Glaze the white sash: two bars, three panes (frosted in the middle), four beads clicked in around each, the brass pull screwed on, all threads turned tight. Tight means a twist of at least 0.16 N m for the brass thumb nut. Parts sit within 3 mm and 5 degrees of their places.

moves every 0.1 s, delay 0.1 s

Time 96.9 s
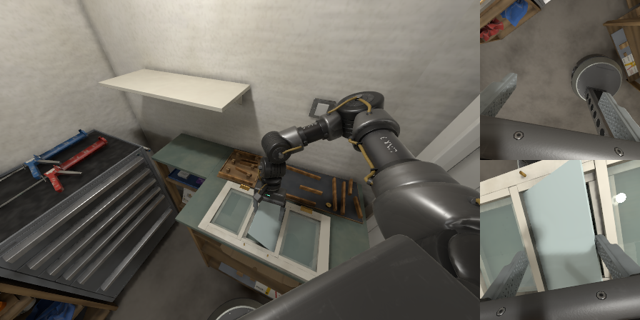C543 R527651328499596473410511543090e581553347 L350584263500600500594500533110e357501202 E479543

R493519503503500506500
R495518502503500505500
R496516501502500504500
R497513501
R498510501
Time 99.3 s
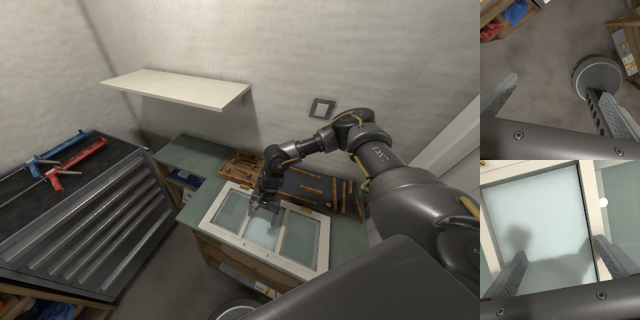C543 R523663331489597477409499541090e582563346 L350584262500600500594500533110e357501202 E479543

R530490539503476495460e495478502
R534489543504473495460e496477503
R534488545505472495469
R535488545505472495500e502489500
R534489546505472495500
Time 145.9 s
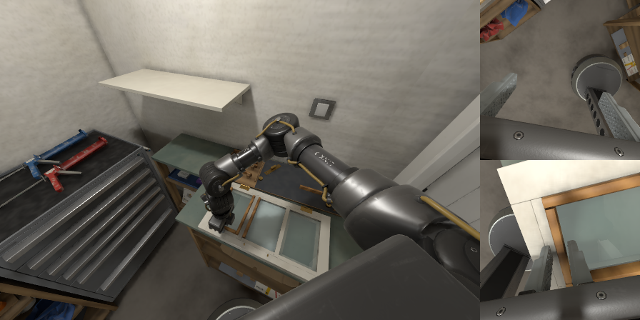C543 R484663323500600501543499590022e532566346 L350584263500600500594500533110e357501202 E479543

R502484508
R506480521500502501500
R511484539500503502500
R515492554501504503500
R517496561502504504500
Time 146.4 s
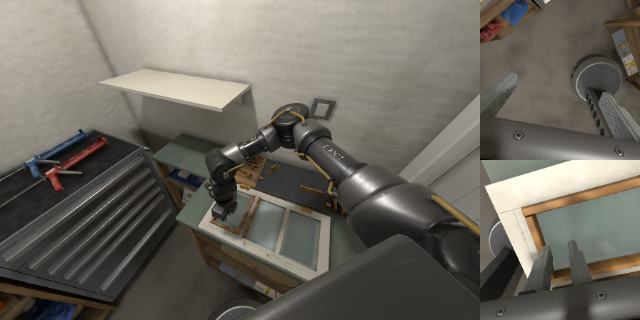C543 R487656334498600501546499589022e538560348 L351584263500600500594500533110e357501202 E479543

R518497563502504504500
R517496562502504504500e527492504
R516496561502504504500
R516496561502504504500
R517497562502504503500
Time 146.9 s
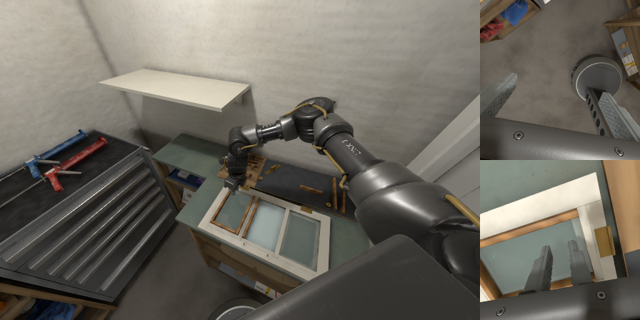C543 R496655364492600505552500585022e553557350 L350584262500600500594500533110e357501202 E479543

R517497563503504503500
R517497562503504503500
R516497559503504504500
R513496551502503503500
R510497538502502502500
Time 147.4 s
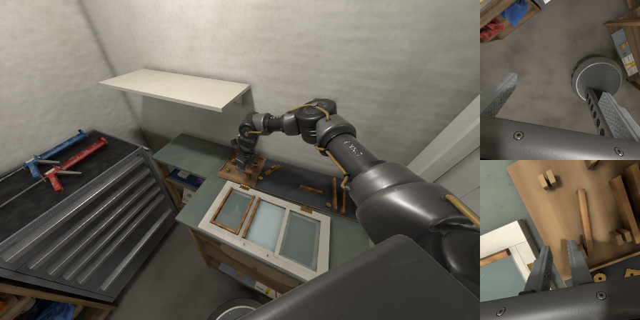C543 R505653394487599509558500582022e556558350 L350584262500600500594500533110e357501202 E479543

R506498524
R503500510501501501500
hold
R500500500
hold
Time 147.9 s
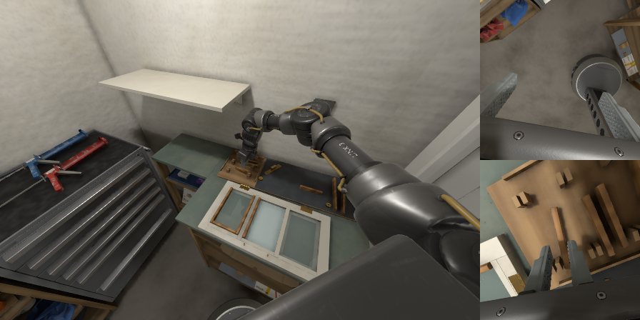C543 R507653402485598510559500581022e553560350 L350584262500600500594500533110e357501202 E479543

hold
R500500500
hold
R500507500
R500520501e492511499
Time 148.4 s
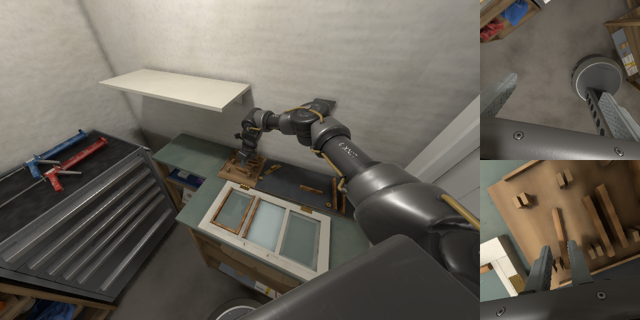C543 R507653403485598511559500581022e552560350 L350584263500600500594500533110e357501202 E479543

R500529501
R500529501
R499521500
R500511500
hold
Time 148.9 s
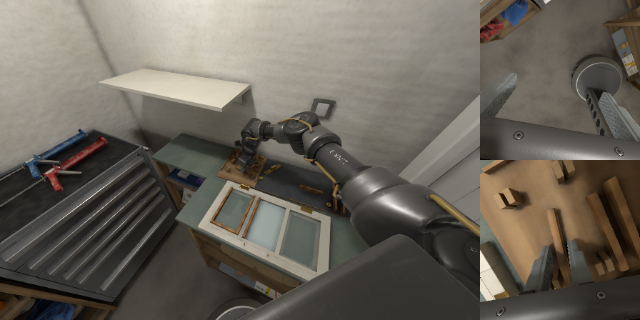C543 R507664403485598510559500581022e548567348 L351583262500600500594500533110e357501202 E479543

hold
hold
R499499500500500500478
hold
hold
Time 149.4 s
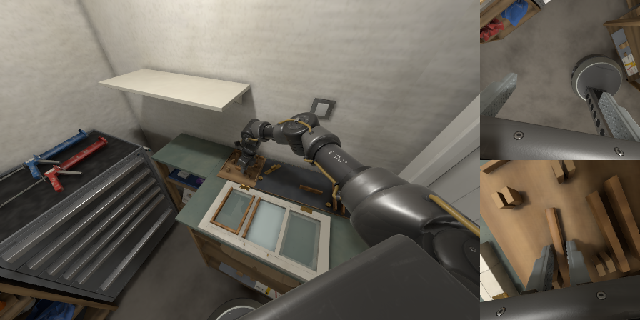C543 R507664403485598511559500581013e548568349 L350583262500600500594500533110e357501202 E479543

hold
R501498500
R501489500
R500477498
R499464489500498500500
R499460477500497499500
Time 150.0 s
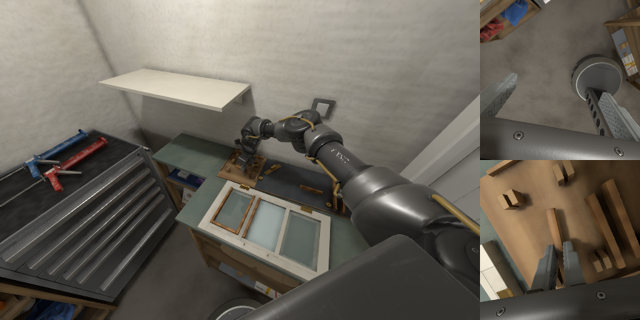C543 R507659402485598511559500581011e552562349 L350583262500600500594500533110e357501202 E479543

R498468460499495500500e532470503
R497482447499494500500
R497495440499493500500
R496501439499493500500
R496505441499492500500e514499499
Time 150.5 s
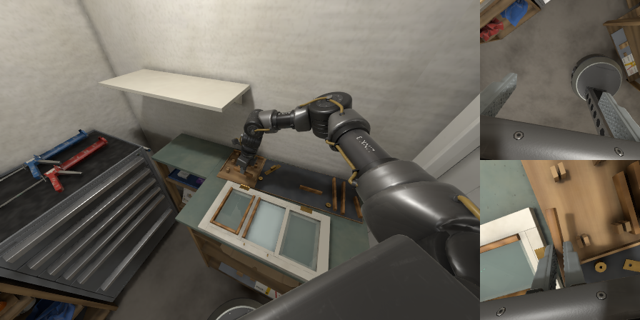C543 R505648384485598510552499585011e564554350 L350584263500600500594500533110e357501202 E479543

R497509446499493500500
R498516464499495500500
R499520483
R500516496
hold
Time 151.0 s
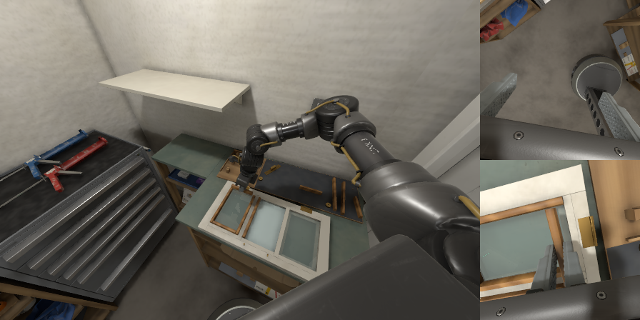C543 R503654362484598507543500590011e568558350 L350584263500600500594500533110e357501202 E479543

hold
hold
hold
hold
R500504503497500498500
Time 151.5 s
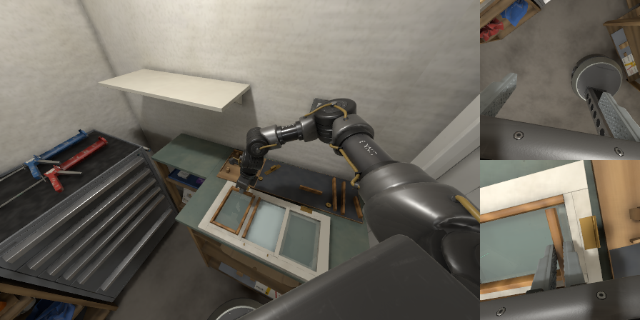C543 R503655362484598507543500590011e568558349 L350584263500600500594500533110e357501202 E479543

R501508506495500497500
R502509506495500497500
R502507504497499498500
R500504503
R498503502500500500500
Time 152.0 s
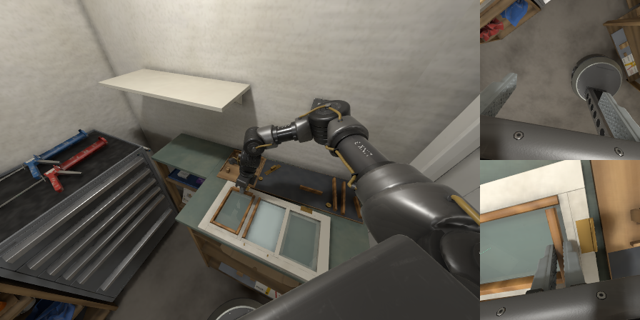C543 R504658364487599501543504590011e565559349 L351584262500600500594500533110e357501202 E479543

R498504502502501502500
R499507501502500504500
R501509501502500505500
R502510502
R502512502
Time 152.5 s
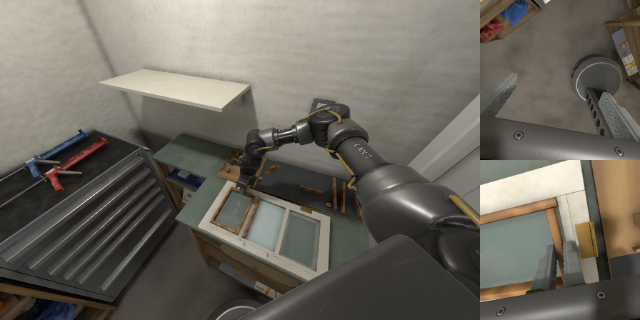C543 R503661365483599503543504590011e567562349 L350584263500600500594500533110e357501202 E479543

R501513501
R500511500
R500510500
hold
hold
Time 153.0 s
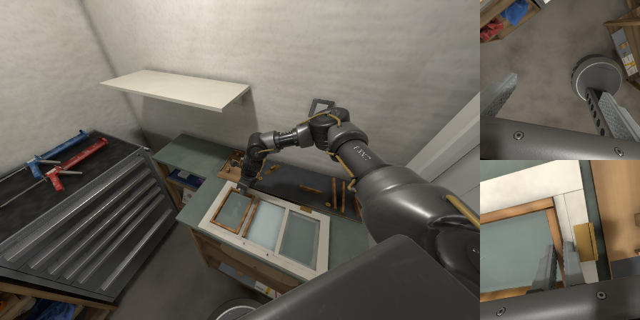C543 R504663367482598505543503590011e567564350 L350584263500600500594500533110e357501203 E479543

R500505500
R500500500
R500499500
hold
hold
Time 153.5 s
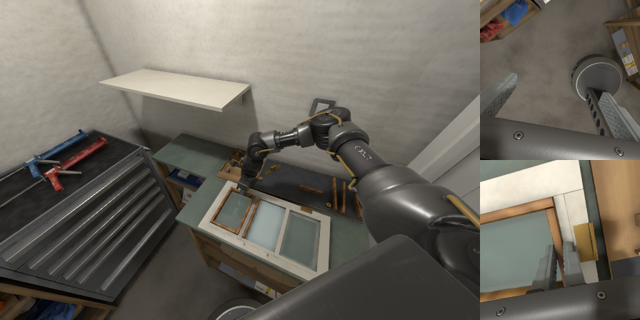C543 R504663365483598504543504590011e568564349 L350584262500600500594500533110e357501202 E479543

hold
hold
R500499500500500500511
hold
hold
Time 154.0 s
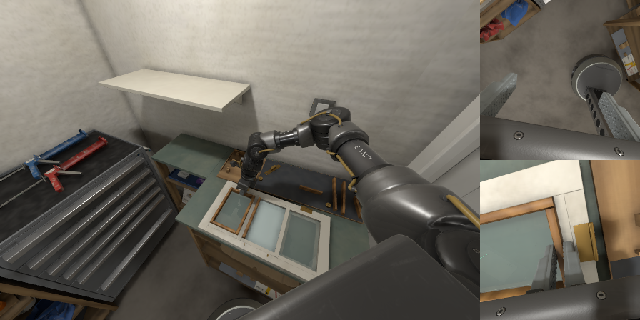C543 R504663365483598504543504590012e567564349 L350584262500600500594500533110e357501202 E479543

hold
R500495500e501493500
R501486500e501487501
R501478500
R501478499
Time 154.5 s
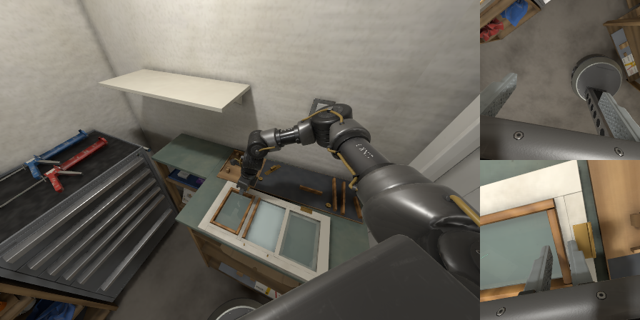C543 R504660365483598504543504590022e568561349 L350584262500600500594500533110e357501202 E479543

R500483500
R500491500
hold
hold
hold
B500500499
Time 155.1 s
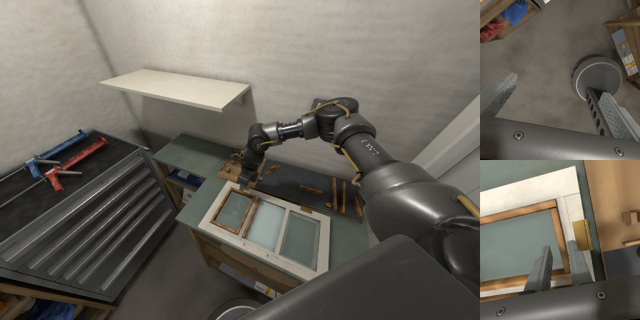C543 R504654365483598504543504590022e569557349 L350584262500600500594500533110e357501202 E479543

B500500491
B500500480
B500500474
R502501501 B500500482
B494500496
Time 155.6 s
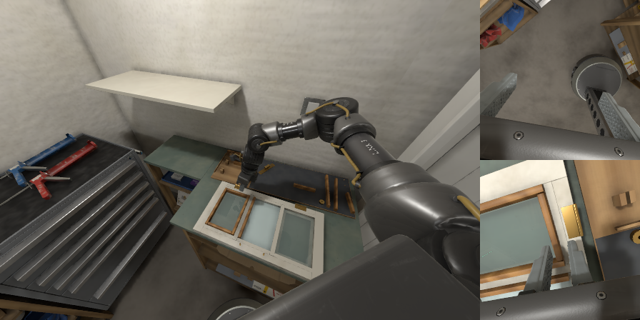C543 R504654365483598504543504590022e569557349 L350584262500600500594500533110e357501202 E479543

B480500509
B464499516
B456499519
B458499517
B469500511
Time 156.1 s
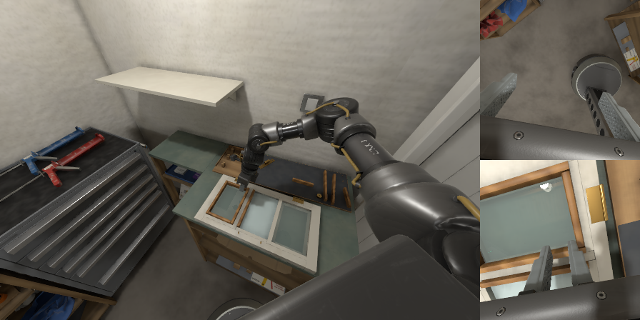C543 R504653366483598504543504590022e569557351 L351584263500600500594500533110e357501204 E479543

R501502504 B486500505
hold
hold
hold
hold
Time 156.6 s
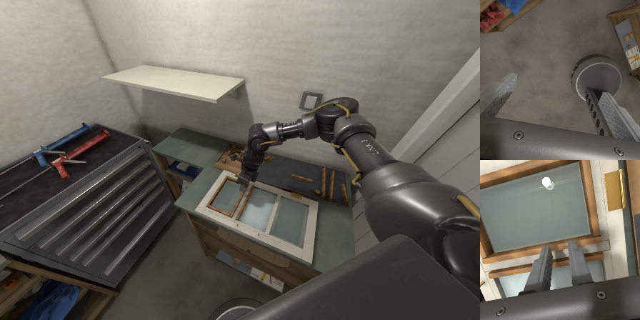C543 R504655364483598504543504590022e570557347 L351584262500600499594500533110e357501199 E479543

hold
hold
hold
hold
hold
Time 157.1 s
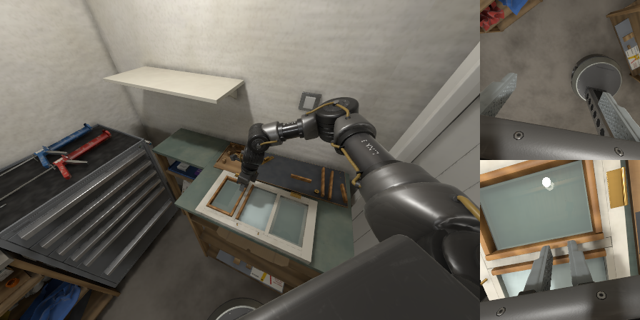C543 R504654365483598504543504590022e569557349 L350584262500600500594500533110e357501201 E479543

hold
R512497497500495500500
R524497498500489499500
R540496500500482498500
R549495501500478497500
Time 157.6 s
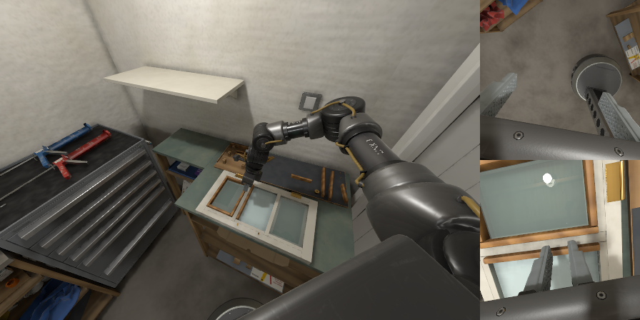C543 R510653365483599502534504594022e573556349 L350584263500600500594500533110e357501202 E479543

R555494500500475497500
R557494498500474497500e538484490
R557494498501474497500
R557494499501474497500
R557495500501473497500
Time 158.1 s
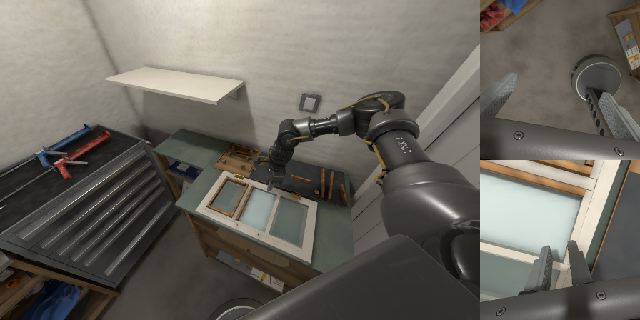C543 R537652364488599497492502600022e591551344 L350585263500600500594500533110e356502202 E479543

R557493501501473497500e538498482
R557494500501474497500e536500481
R557494499502474497500e536502479
R556493500502474498500e534502478
R557494500502473498500e535499476
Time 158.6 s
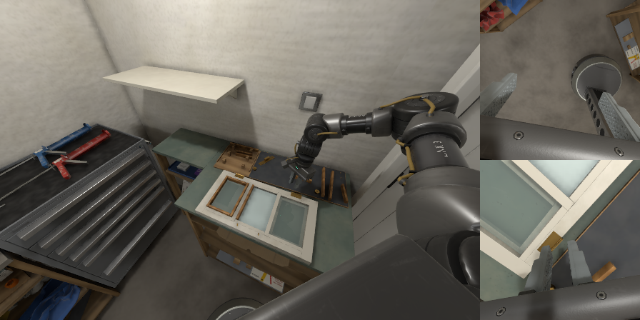C543 R565647363494600495449501586022e609548334 L350584262500600500594500533110e357501202 E479543

R556494500503473498500
R555494500503474498500
R555495500503475498500
R552494501503476498500
R542496500502480499500
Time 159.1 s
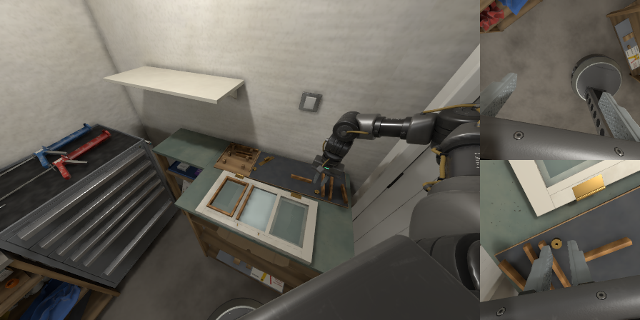C543 R596644362499600499415500553022e628549318 L350584262500600500594500533110e357501202 E479543

R530497501501485499500
R516498501501492499500e507505492
hold
R500500500500499500500
hold
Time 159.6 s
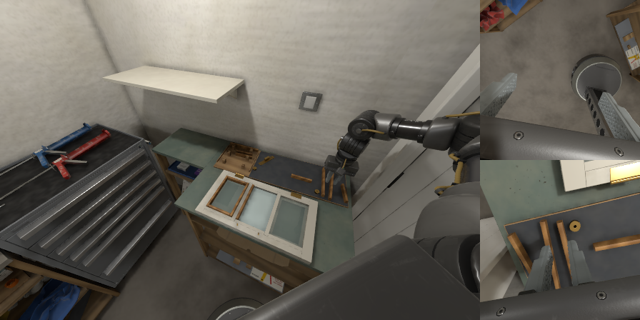C543 R604643362500600500409500540022e631550314 L350583262500600500594500533110e357501202 E479543

hold
hold
R503506509
R507514519
R512524531
R515531539e474516527
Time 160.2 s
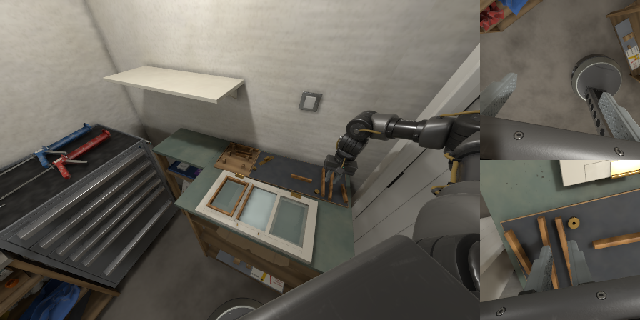C543 R605645366499600500408500540022e629550317 L350583263500600500594500533110e357501202 E479543

R516534539
R514534534
R509529522
R503523509
R501513501
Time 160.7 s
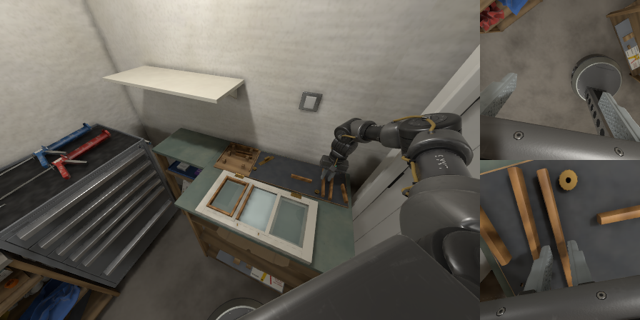C543 R612661382499600499408500540022e616559329 L350584262500600500594500533110e357501202 E479543

R500505500
hold
hold
hold
hold
R500499500500500500478
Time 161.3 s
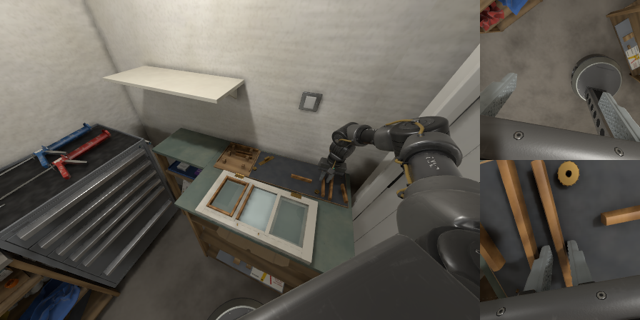C543 R612664382500600500408500540022e615561330 L350584262500600500594500533110e357501202 E479543

hold
hold
hold
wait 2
R500499499
R497490497
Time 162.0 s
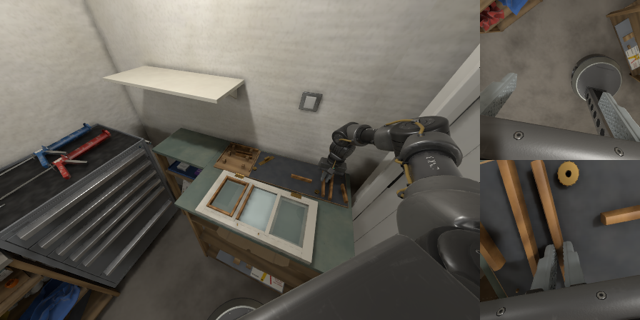C543 R612664382500600500408500540011e615561330 L350584262500600500594500533110e357501202 E479543

R493481492
R480480479
R469486465500501500500
R460492457
R458495455500502500500
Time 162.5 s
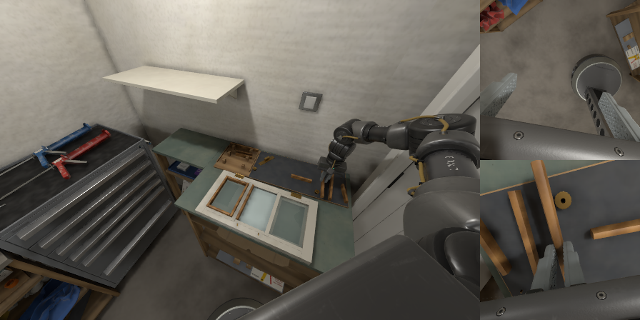C543 R605658375500600500408500540011e621557325 L350584262500600500594500533110e357501202 E479543

R457496454e508496493
R457496455
R459496456499501501500
R462498458
R469498466499501500500
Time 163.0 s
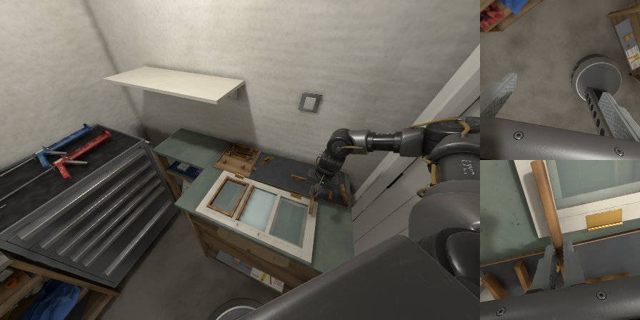C543 R584656354500600501409500542011e625556321 L350585262500600500594500533110e356501202 E479543

R478498476499501500500
R488499487
hold
hold
hold
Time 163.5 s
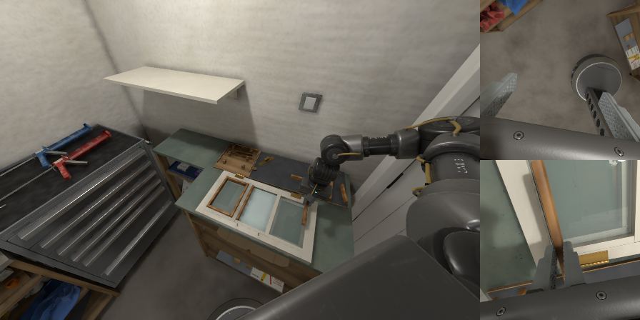C543 R574655343500600500410500543011e623557323 L350584262500600500594500533110e357501202 E479543

R492502481499500500500
R484503462498500500500
R480504451498500500500e490504508
R482505455498500500500
R490508471
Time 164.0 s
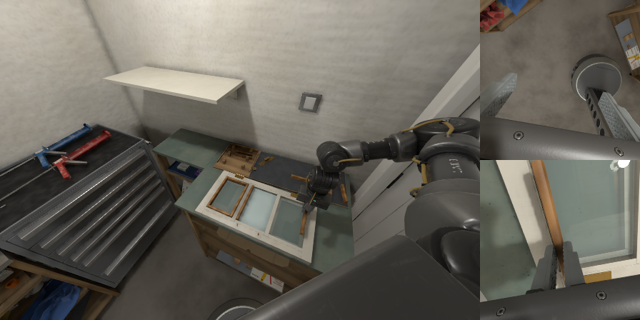C543 R568656330500600498410501544011e620558326 L350584262500600500594500533110e357501202 E479543

R499511486
R504510497
R504507500
R502503502
R501502502
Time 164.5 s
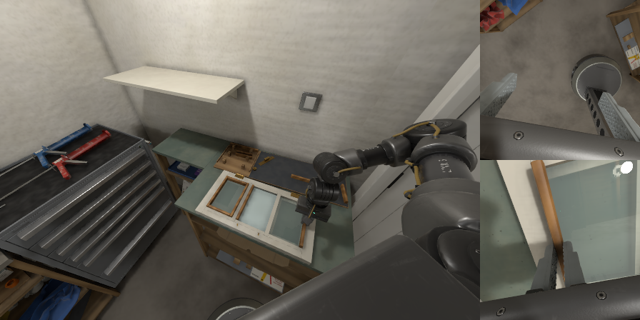C543 R567660324500600497410501544011e620561326 L350584262500600500594500533110e356501202 E479543

R501502501501500499500
R501503500502500499500
R502504499502500499500
R502505499
R501509499
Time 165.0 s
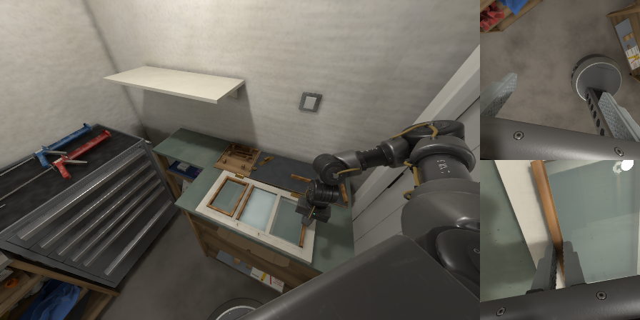C543 R568662325501600499410501544011e620562326 L350584262500600500594500533110e357501202 E479543

R500513499
R500512499
hold
R501510499
hold
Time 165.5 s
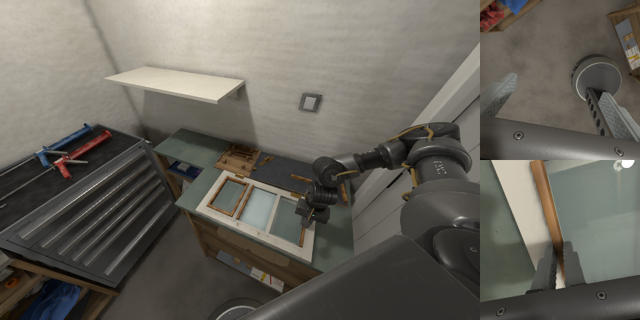C543 R568664325502600500410501544011e620563327 L351584263500600500594500533110e357501203 E479543

hold
R501504499
R501499499
R501498499
hold
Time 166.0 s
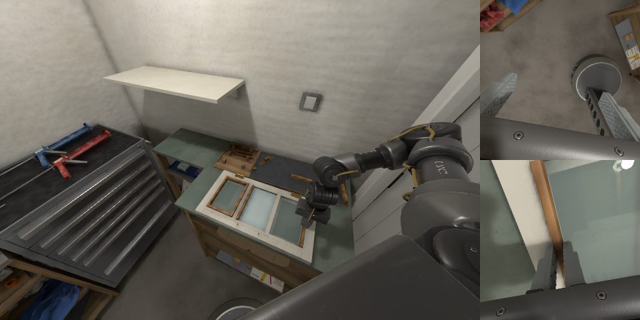C543 R568663324501600500410501544011e620563326 L350584262500600500594500533110e357501202 E479543

hold
R500498499
hold
R500498499500500500511
hold
